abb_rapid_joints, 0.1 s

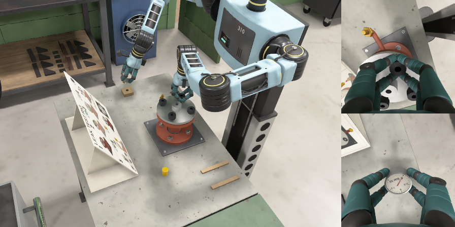R joints 65 79 -100 120 -138 56 -11, 425 -349 107, 37 -11 -92, -33 -95 -2, 31, tips 19 -23 130, 19 24 131, -19 24 130, -19 -24 130. L joints 83 5 -104 111 -102 79 -99, 281 -62 169, 0 0 -100, -89 45 0, 0, tips 20 4 129, 19 -10 131, -19 -5 129, -19 8 129. Torso joints 868. Base. Camera 817 791 1073, -35 -61 -71, -90 44 6
T_ROB_R: MoveAbsJ [65.4,79.2,-100.3,120.2,-138.0,55.5,-11.0], vmax, fine, tool0;
T_ROB_R: g_MoveTo 31.1;
T_ROB_R: Set_thumb [18.6,-23.3,130.3];
T_ROB_R: Set_index [18.6,24.0,130.7];
T_ROB_R: Set_middle [-18.6,23.5,130.4];
T_ROB_R: Set_ring [-18.6,-23.6,130.5];
T_ROB_L: MoveAbsJ [82.7,4.7,-104.1,110.6,-102.4,78.8,-98.6], vmax, fine, tool0;
T_ROB_L: g_MoveTo 0.0;
T_ROB_L: Set_thumb [20.2,4.3,128.6];
T_ROB_L: Set_index [18.6,-9.8,130.7];
T_ROB_L: Set_middle [-18.6,-5.1,128.7];
T_ROB_L: Set_ring [-18.6,7.6,129.5];
Set_torso [868.0];
Set_base [0.0,0.0,0.0];

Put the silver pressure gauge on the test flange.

T_ROB_R: MoveAbsJ [65.4,79.4,-100.3,120.4,-138.1,55.5,-10.9], vmax, fine, tool0;
T_ROB_R: g_MoveTo 16.2;
T_ROB_R: Set_thumb [18.9,-13.7,128.2];
T_ROB_R: Set_index [18.6,7.7,125.7];
T_ROB_R: Set_middle [-18.6,8.2,125.5];
T_ROB_R: Set_ring [-18.6,-6.9,125.5];
T_ROB_L: MoveAbsJ [83.4,4.4,-104.4,110.7,-101.7,78.4,-107.4], vmax, fine, tool0;
T_ROB_L: Set_thumb [18.2,4.9,129.0];
T_ROB_L: Set_index [18.6,-1.9,128.0];
T_ROB_L: Set_middle [-18.6,-5.0,128.7];
T_ROB_L: Set_ring [-18.6,4.1,128.5];
Set_base [-0.1,0.1,0.0];
